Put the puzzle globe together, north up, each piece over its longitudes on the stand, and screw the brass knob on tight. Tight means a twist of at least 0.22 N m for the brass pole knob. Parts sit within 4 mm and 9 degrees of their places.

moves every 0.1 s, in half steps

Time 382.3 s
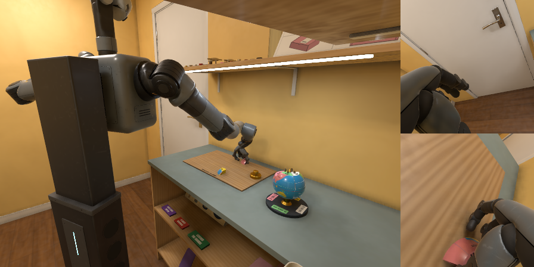C514 R563614536531595498444520580029t517517624i527581609m506544574r486568621e518541447 L356510564501600500458500409096t517513622i529394623m506393625r482393621e299505478

R483500492500462500500
R475500493500468500500
R465500495498482501500
R458500495498494501500
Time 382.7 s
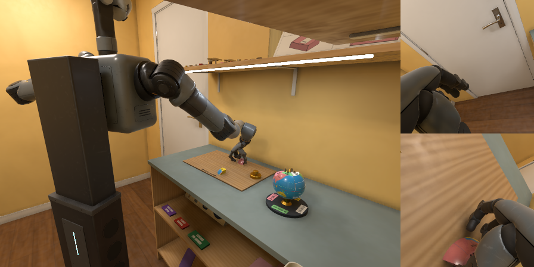C514 R558614535531595505427521565029t517516624i527581609m506544574r486568621e519541446 L356510564501600500458500409096t517513622i529394623m506393625r482393621e299505478

R453500496
R454498497
R454500497
R454502497
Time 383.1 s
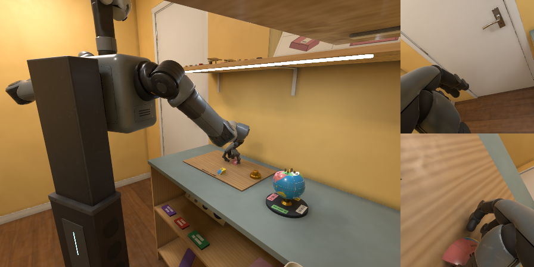C514 R547614534531595505427521565029t517516624i527581609m506544574r486568621e517546440 L356510564501600500458500409096t517513622i529394623m506393625r482393621e299505478

R454500497
R456500496500498500500
R461500496501492502500
R467500494501484502500
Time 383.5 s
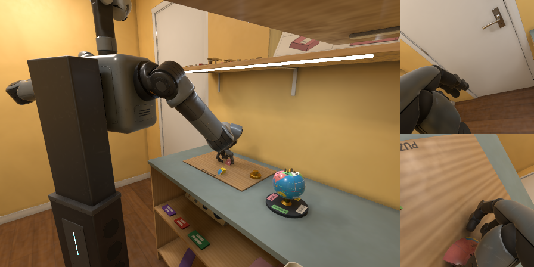C514 R538614533531595506425520563029t517516624i527581609m506544574r486568621e515549435 L356510564501600500458500409096t517513622i529394623m506393625r482393621e299505478

R477500491500470500500
R486500490500456500500
R491500487500452500500
R491500487500454500500
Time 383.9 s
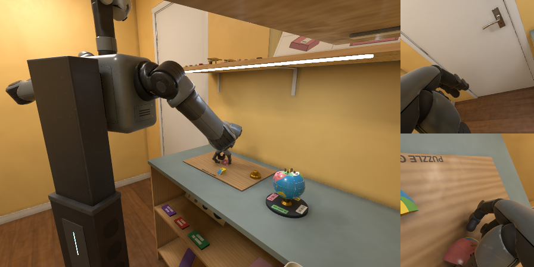C514 R534614531528595515410520539029t517517624i527581609m506544574r486568621e517547435 L356510564501600500458500409096t517513622i529394623m506393625r482393621e299505478

R486500483500462500500
R476500480498476501500
R470500477498488501500
R464500476
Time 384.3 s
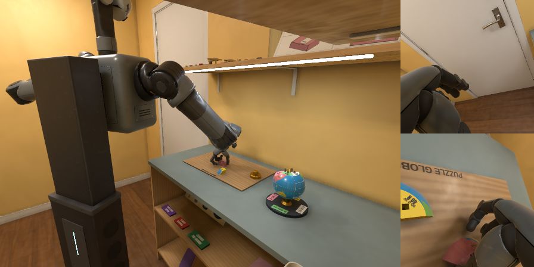C514 R529614527524595520404520520029t517516624i527581609m506544574r486568621e518547433 L356510564501600500458500409096t517513622i529394623m506393625r482393621e299505478

R461500476
R461500476
R461500476
R461500476
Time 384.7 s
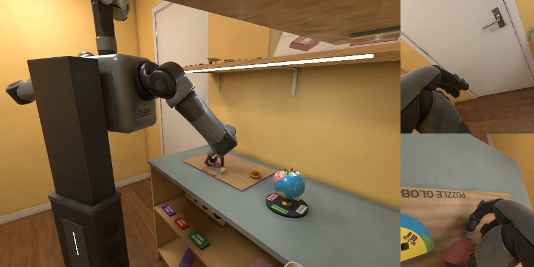C514 R520614522524595520404521520029t517516624i527581609m506544574r486568621e517550426 L356510564501600500458500409096t517513622i529394623m506393625r482393621e299505478

R461500476
R461500476
R461500476
R461500476
